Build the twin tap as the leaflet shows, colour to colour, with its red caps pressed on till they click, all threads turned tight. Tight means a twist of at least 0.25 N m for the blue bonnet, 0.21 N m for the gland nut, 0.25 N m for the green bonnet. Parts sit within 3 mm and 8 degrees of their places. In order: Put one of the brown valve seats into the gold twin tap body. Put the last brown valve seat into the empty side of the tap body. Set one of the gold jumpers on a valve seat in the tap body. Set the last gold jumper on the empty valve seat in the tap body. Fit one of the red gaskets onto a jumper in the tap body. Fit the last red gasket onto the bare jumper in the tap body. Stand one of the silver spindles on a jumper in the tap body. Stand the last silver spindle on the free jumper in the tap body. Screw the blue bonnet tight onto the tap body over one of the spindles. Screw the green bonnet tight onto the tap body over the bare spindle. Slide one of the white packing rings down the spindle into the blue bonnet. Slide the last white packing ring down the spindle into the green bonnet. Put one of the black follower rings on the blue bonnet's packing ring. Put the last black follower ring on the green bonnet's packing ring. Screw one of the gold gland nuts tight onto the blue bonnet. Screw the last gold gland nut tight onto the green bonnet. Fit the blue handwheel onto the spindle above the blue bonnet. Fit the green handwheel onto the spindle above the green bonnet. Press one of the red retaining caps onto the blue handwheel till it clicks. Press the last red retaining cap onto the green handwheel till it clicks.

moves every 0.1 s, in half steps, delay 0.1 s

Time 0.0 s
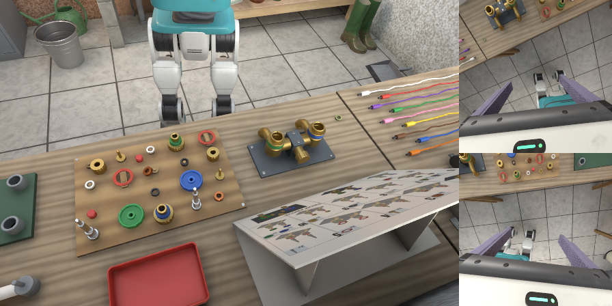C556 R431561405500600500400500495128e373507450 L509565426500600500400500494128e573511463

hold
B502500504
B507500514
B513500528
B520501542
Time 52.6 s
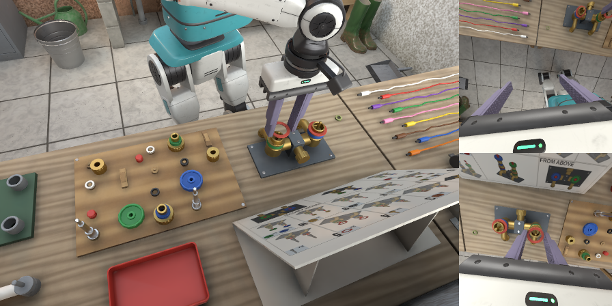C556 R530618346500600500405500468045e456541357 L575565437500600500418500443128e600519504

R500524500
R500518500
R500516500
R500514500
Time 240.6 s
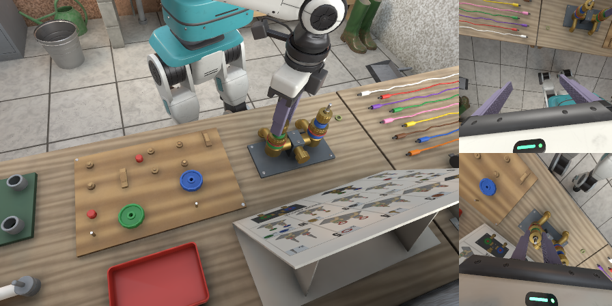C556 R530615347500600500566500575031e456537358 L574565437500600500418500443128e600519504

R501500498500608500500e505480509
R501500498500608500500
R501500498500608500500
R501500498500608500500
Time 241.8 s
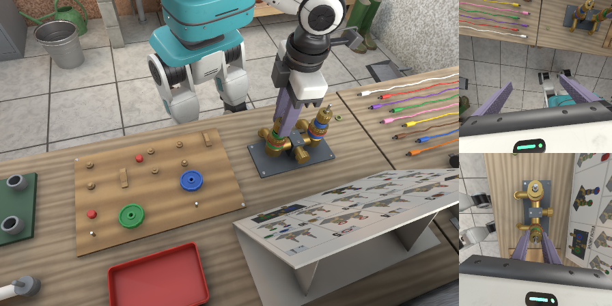C556 R530615346500600500514500401031e460527364 L574565437500600500418500443128e600519504

hold
hold
R500500500500500500513
hold
hold
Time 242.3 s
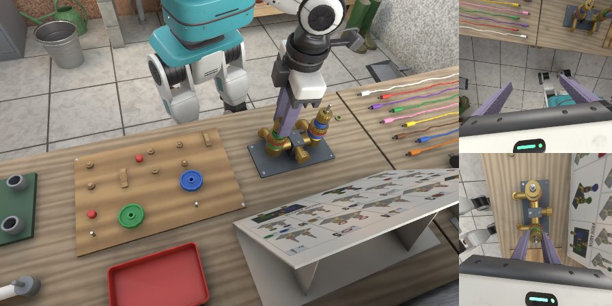C556 R530615346500600500512500401031e460526364 L575565437500600500418500443128e600519504

hold
hold
hold
R500500500500492500500
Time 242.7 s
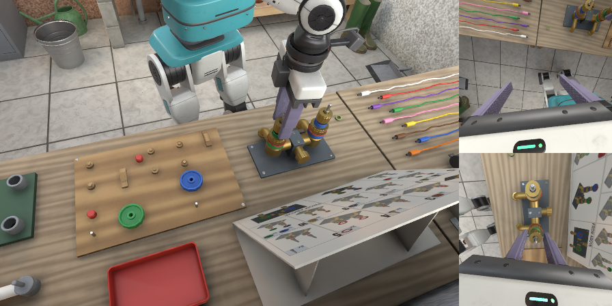C556 R530615346500600500512500401044e460526364 L575565437500600500418500443128e600519504

R500500500500454500500
R500500500500414500500
R498500499500396500500
R498502499500394500500
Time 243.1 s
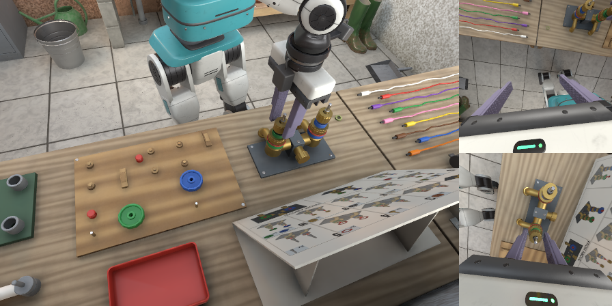C556 R530615346500600500553500415044e459528363 L575565437500600500418500443128e600519504

R500500500500394500500
R500500500500392500500
R503500499500392500500
R500502500500392500500
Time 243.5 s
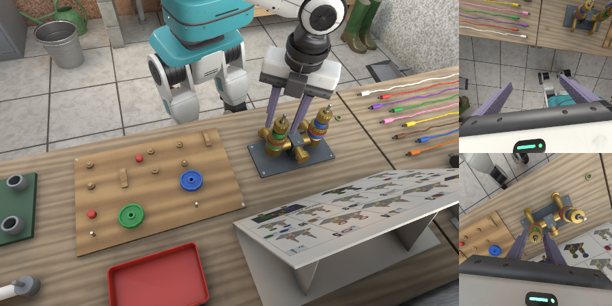C556 R530615346500600500598500479044e457533361 L575565437500600500418500443128e600519504

R500500500500394500500e496512494
R500500500500394500500
R500500500500392500500
R500500500500392500500
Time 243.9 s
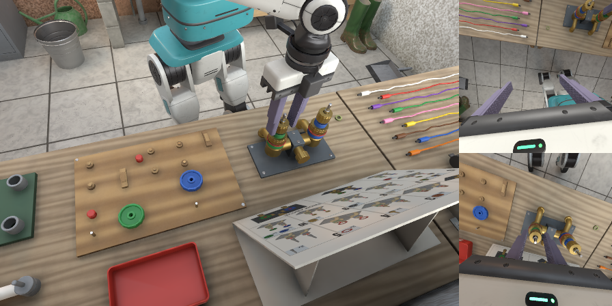C556 R530615346500600500583500556044e457536359 L575565437500600500418500443128e600519504

R500500500500392500500
R500500500500392500500e497510497
R500500500500394500500
R500500500502394501500
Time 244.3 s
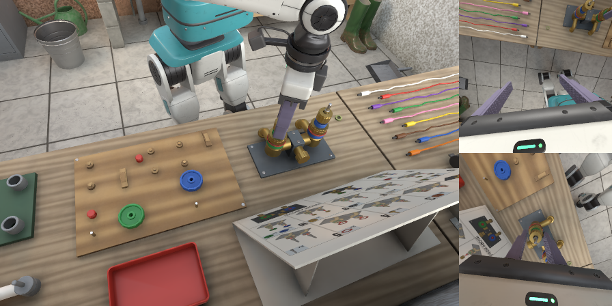C556 R530615346500600499517501599044e456539358 L575565437500600500418500443128e600519504

R500500500502392501500
R500500500500392500500
R500500500500392500500e499508497
R500500500500392500500
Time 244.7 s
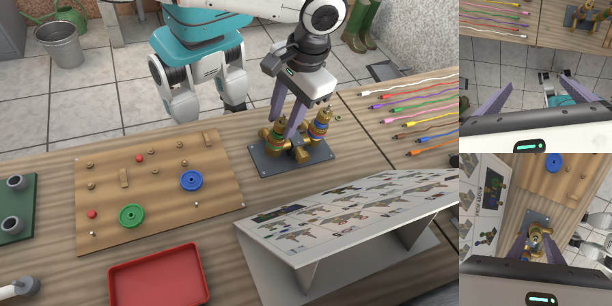C556 R530615346500600500441500580044e456542357 L575565437500600500418500443128e600519504

R500500500500394500500
R500502500500394500500
R500500500500392500500
R500500500500392500500e503504499
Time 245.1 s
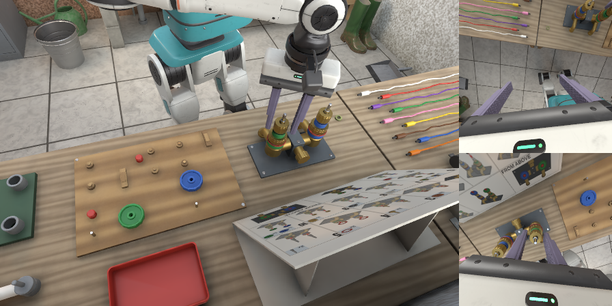C556 R530615346500600500401500513044e455545356 L574565437500600500418500443128e600519504

R500500500500392500500
R500500500500400500500
R500500500500438500500
R500500500500478500500
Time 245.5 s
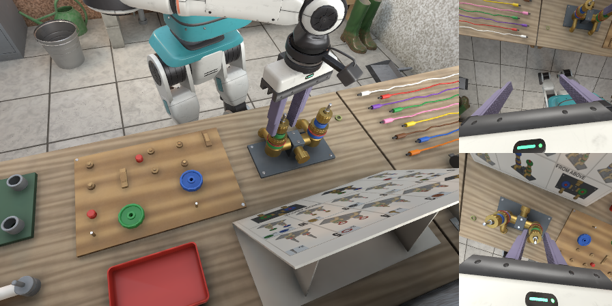C556 R530615346500600500418500442044e455546356 L575565437500600500418500443128e600519504

hold
hold
R500500500499500502460
R500500500500500500460
R500500500500500500460
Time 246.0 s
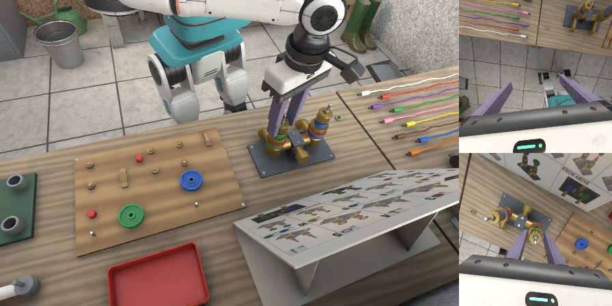C556 R530615346500600500421500439044e455547356 L574565437500600500418500443128e600519504

hold
R500500500500500500469
hold
R500500500500508500500
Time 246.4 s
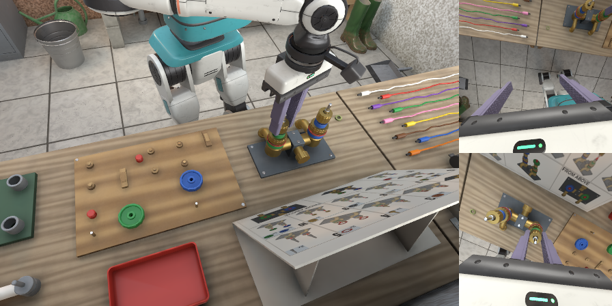C556 R530615346500600500421500439031e455547356 L575565437500600500418500443128e600519504

R500500500500546500500
R500500500500586500500
R500500500500604500500e503486503
R500500500500608500500
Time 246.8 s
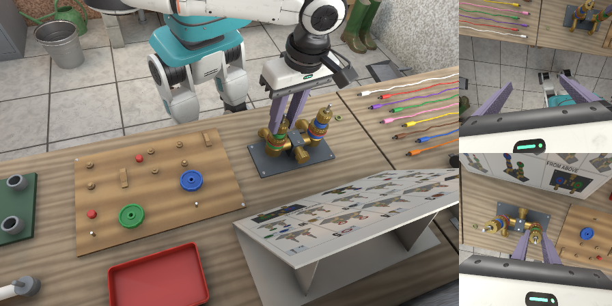C556 R530615346500600500405500468031e455546356 L574565437500600500418500443128e600519504

R500500500500608500500
R502500501500608500500
R502500501500608500500
R502500501500608500500
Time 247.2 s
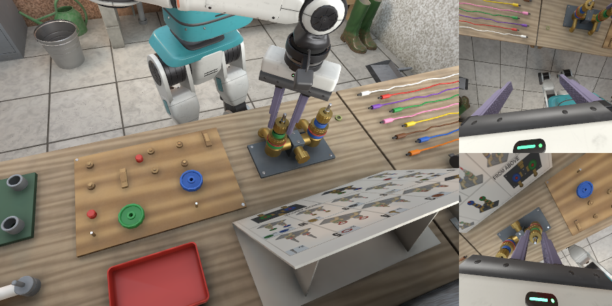C556 R530615346500600500411500547031e455544356 L574565437500600500418500443128e600519504

R502500501500608500500e502484505
R502500501500608500500
R502500501500608500500
R503500499500600500500
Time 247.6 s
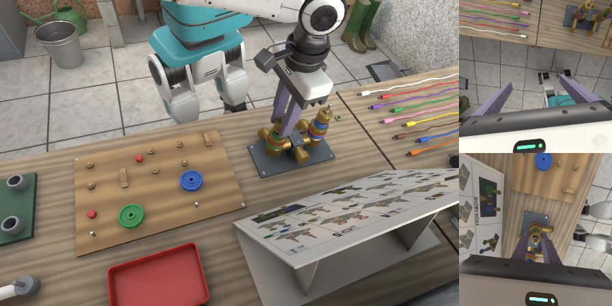C556 R530615346500600500473500596031e456541357 L574565437500600500418500443128e600519504

R503500499500564500500
hold
hold
hold
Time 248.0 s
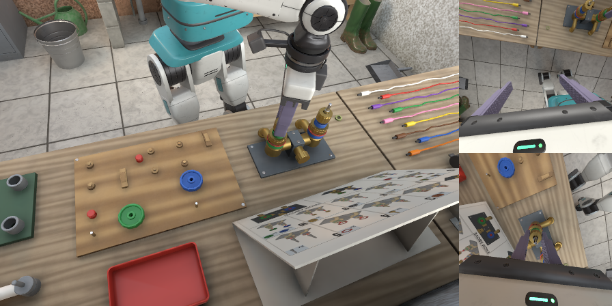C556 R530615346500600500520500598031e456540358 L574565437500600500418500443128e600519504

R503500499500502500535
hold
hold
hold
hold
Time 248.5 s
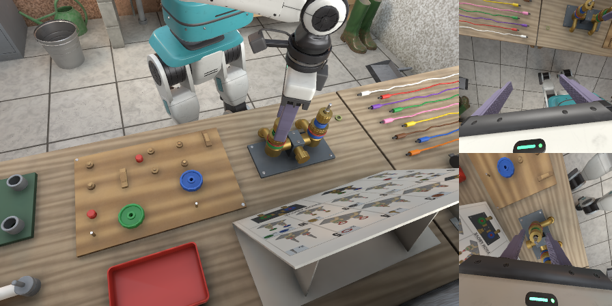C556 R530615346500600500520500598066e456540358 L575565437500600500418500443128e600519504

hold
R498492499500498500500
R496478498500492500500
R489466495500484500500
R476458490500476500500
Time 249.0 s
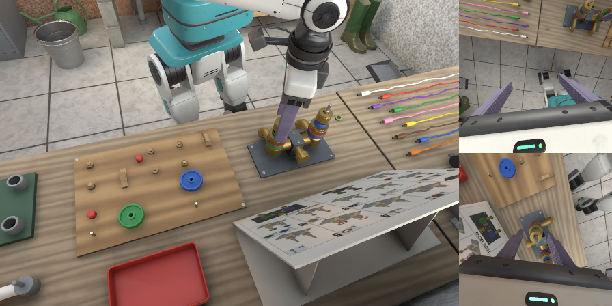C556 R530613346500600500518500598066e456539358 L575565437500600500418500443128e600519504

R461458484500470500500
R447464476500466500500
R438476472500464500500e444490494
R434486471500464500500
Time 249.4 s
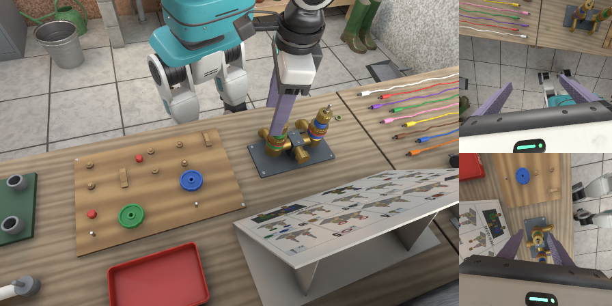C556 R522604343500600500497500600066e448537357 L575565437500600500418500443128e600519504

R432490470500464500500
R432494470502464501500
R432500470501464503500
R434506471499464502500
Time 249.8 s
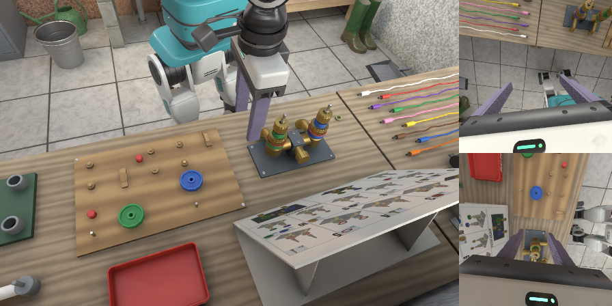C556 R507602337501600500470500595066e434537356 L574565437500600500418500443128e600519504

R435514474500464500500
R436524472500464500500
R441536474499464502500
R451548478499464502500e464520503
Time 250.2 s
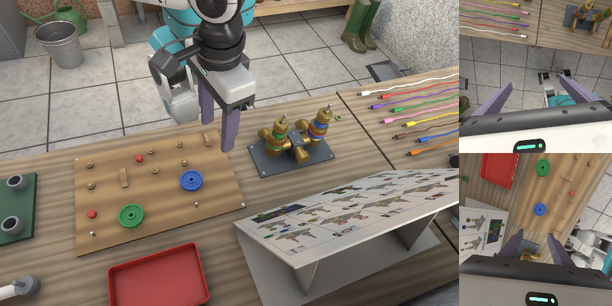C556 R493605330501600500445501583066e422541356 L574565437500600500418500443128e600519504

R459556483502464501500
R467562486500464500500
R474568489500464500500
R482570491500464500500
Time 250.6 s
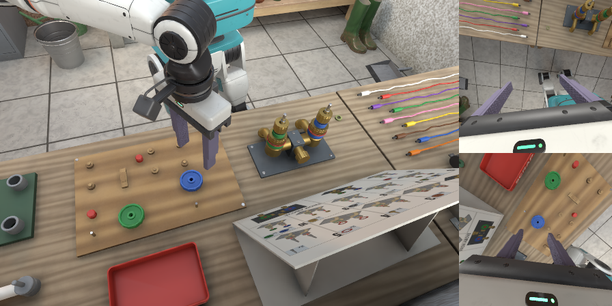C556 R484617326500600500424500565066e415547357 L575565437500600500418500443128e600519504

R490568494500466500500
R494560498499470502500
R498548499500476500500
R500534500498484499500
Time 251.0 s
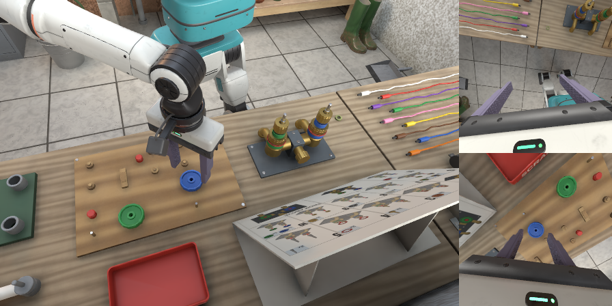C556 R481631325500600500410499544066e413553356 L574565437500600500418500443128e600519504

R498520499500492500500
R498506499500496500500
R500500500
hold
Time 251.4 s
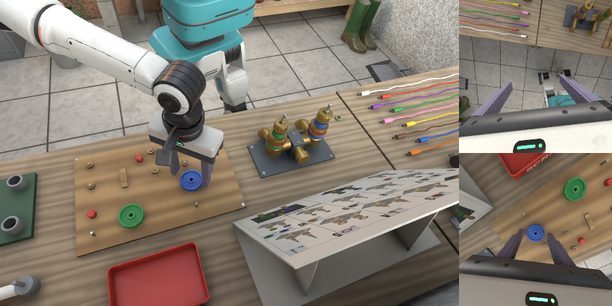C556 R480636325500600500407500536066e413555356 L575565437500600500418500443128e600519504

hold
R500514500
R500526500e505504498
R500528500e505504498
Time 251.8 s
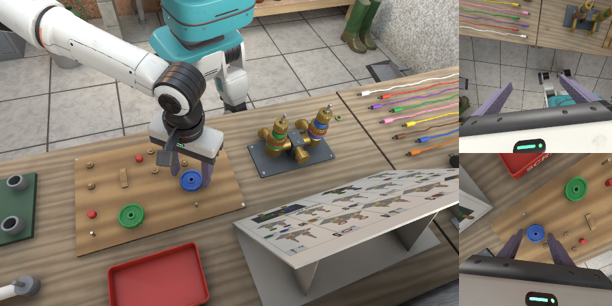C556 R480638325500600500407500536066e414555356 L575565437500600500418500443128e600519504

R500518500e503502499
R499510502
R500504500
hold
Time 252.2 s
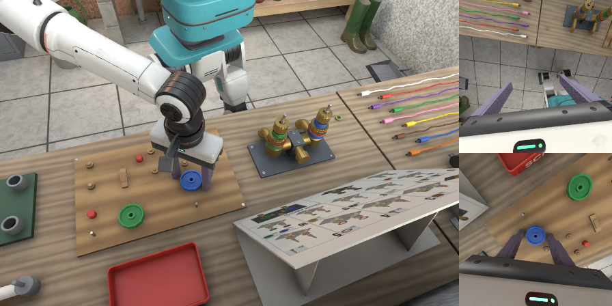C556 R480641325500600500407500536066e414555355 L575565437500600500418500443128e600519504

hold
R500500500500500500460
R500500500500500500460
R500500500500500500460
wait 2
R500500500500500500460
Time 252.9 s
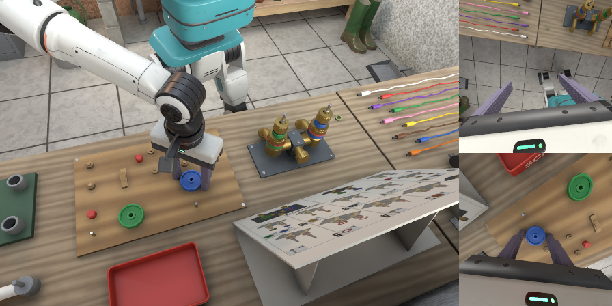C556 R480642325500600500407500536053e414556355 L575565437500600500418500443128e600519504

R500496500500500500490
R500480500500498500490
R504458502500494500490
R509436504500488500500
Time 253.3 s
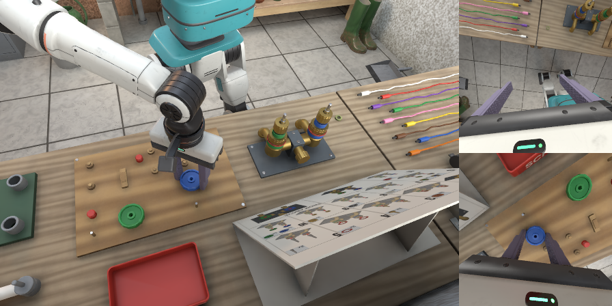C556 R480640325500600500407500536053e414555355 L575565437500600500418500443128e600519504

R517420507500484500500
R531412513500482500500
R543414517500482500500
R556420523502480501500
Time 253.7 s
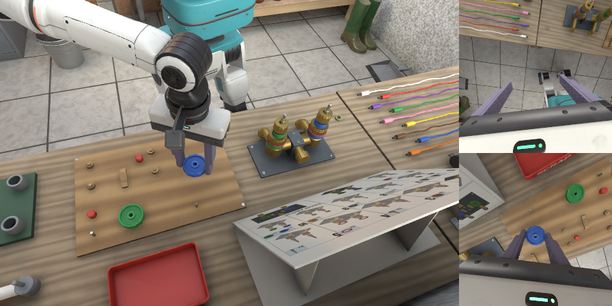C556 R484624327500600500403500526053e415550356 L574565437500600500418500443128e600519504

R567428527502480501500e558464496
R578438532499480502500e570460498
R585448535500480500500
R591456537500480500500
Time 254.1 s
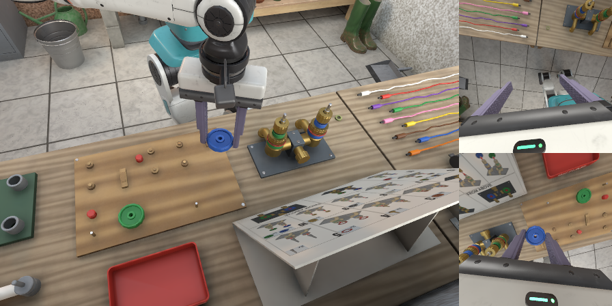C556 R498608332499600500401499511053e427542355 L574565437500600500418500443128e600519504

R595464537500480500500
R599468538499480497500
R598472540499480497500
R598474540500480500500
